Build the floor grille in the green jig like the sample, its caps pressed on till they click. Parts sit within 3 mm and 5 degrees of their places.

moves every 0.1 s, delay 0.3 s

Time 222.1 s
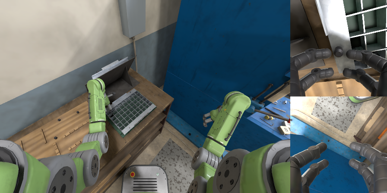C553 R606667326500600500403500522040t518472646i518528647m482528647r482472647e565631268 L431681363498600502550503413025t518520631i518479631m482480630r482520630e447636289 E500553

Lm500501500r500499500
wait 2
L501494501
L501482501
L493477494500499500500
L483479483499497500500
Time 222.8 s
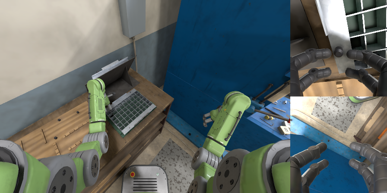C553 R606667326500600500403500522040t518472646i518528647m482528647r482472647e565631268 L431681363499600502550503413023t518520631i518480631m482480630r482520630e447635289 E500553

L473486473499497500500
L466494467499497500500
L460499469498497500500
L456501475498497500500
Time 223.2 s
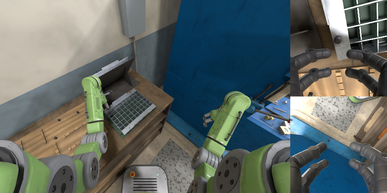C553 R606667326500600499403500522040t518472646i518528647m482528647r482472647e565631268 L424671356499600503552503415023t518520631i518481631m482480630r482520630e444635286 E500553

L452501486498496500500
L449501498498496500500
L448501509499497501500
L449501515499497501500
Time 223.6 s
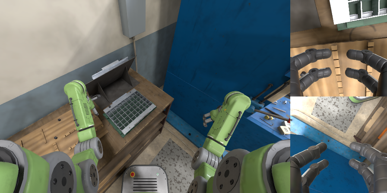C553 R606667326500600500403500522040t518472646i518528647m482528647r482472647e565631268 L405670346499600501557501418023t518520631i518481631m482480630r482520630e438635282 E500553

L452501518499497501500
L455503519500497501500
L463510516500497501500
L475520511501497501500
